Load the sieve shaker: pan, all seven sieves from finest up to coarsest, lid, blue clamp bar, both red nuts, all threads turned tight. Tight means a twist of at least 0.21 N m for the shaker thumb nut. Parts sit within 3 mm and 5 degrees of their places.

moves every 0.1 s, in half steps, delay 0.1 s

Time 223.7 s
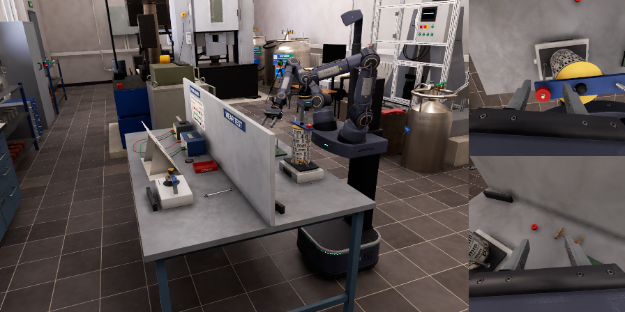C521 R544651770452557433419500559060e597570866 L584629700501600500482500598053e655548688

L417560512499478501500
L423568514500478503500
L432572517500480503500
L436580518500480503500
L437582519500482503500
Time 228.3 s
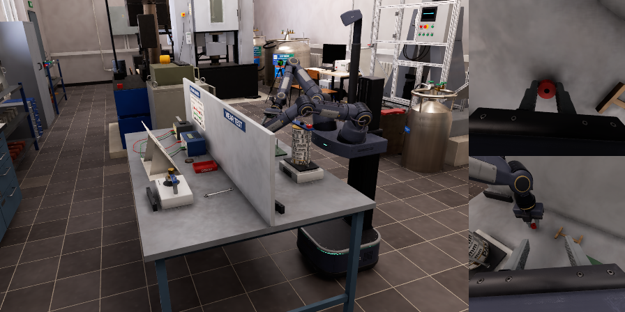C521 R543651770452557433419500559060e597570866 L527705717500600500430500572029e592602703

L529400504500440500500
L534404507501422499500
L539410508501410499500
L542418508501404499500
L543422509500404500500
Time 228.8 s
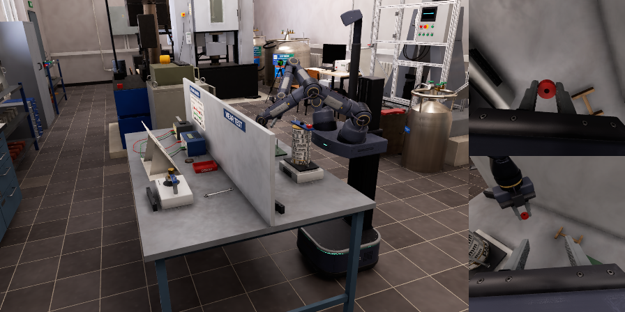C521 R544651770452557433419500559060e597570866 L536680719499600500400499506029e602578707

L544424510500406500500
L547424510501406499500
L547424510501406499500
L552420511501404499500e557442535
L555418514501404499500
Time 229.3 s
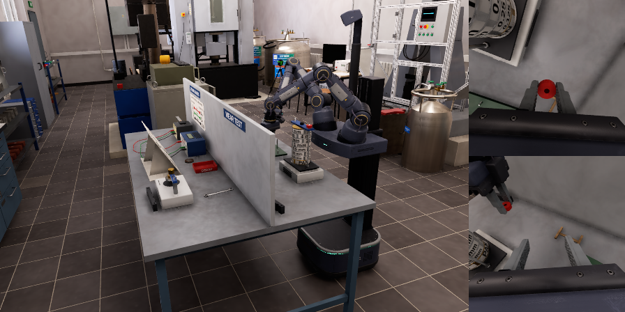C521 R543651770452557433419500559060e597571866 L548659722499600500432500426029e616560715

L556418515501404499500
L556424515501406499500
L556428518500402500500
L553436518499404499500
L552440520501406499500
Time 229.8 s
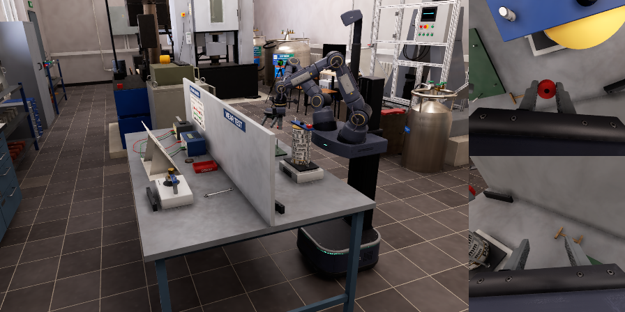C521 R544651770452557433419500559060e597570866 L563639727499600500516500401029e635548722

L551444518501404499500
L549448520501404499500e555480528
L549452520500402500500
L548456521500406500500
L546460520501406499500
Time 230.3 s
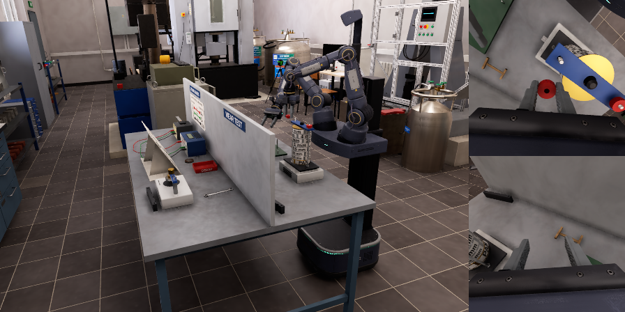C521 R544651770452557433419500559060e597570866 L575626733499600500587501451029e650543728

L545462519501410499500
L536470516500426500500
L528478511500446500500
L514488505500472500500
L506496500500490500500
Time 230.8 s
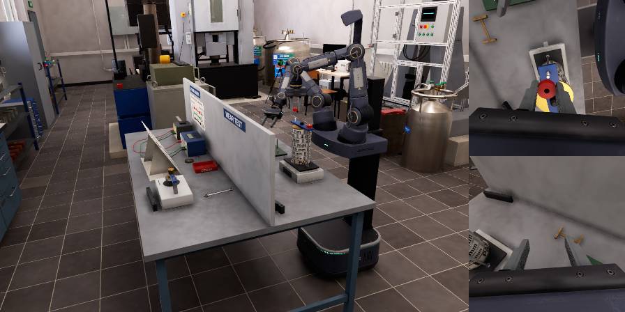C521 R544651770452557433419500559060e597571866 L583619737500600500600500507029e660541730

hold
hold
L504516498
L504534498
L503542500
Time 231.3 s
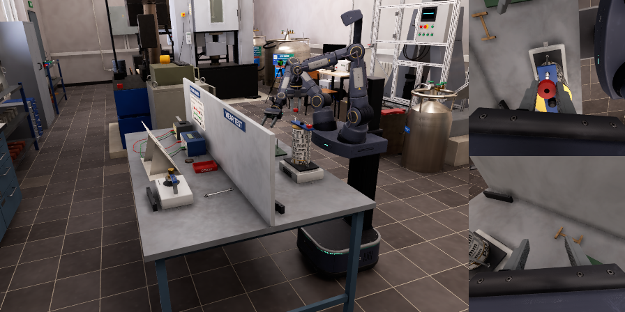C521 R544651770452557433419500559060e597570866 L583623737500600500600500508029e659541731

L503538500
L504530498
L504518498
L503512500
L503510500
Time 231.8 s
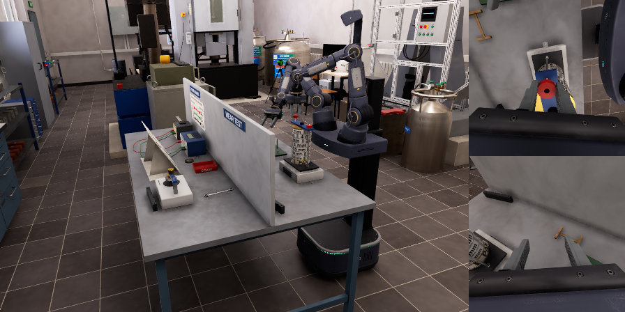C521 R544651770452557433419500559060e597570866 L583630737500600500600500508029e656542733

hold
hold
hold
L503506497
L503512497
L503512500
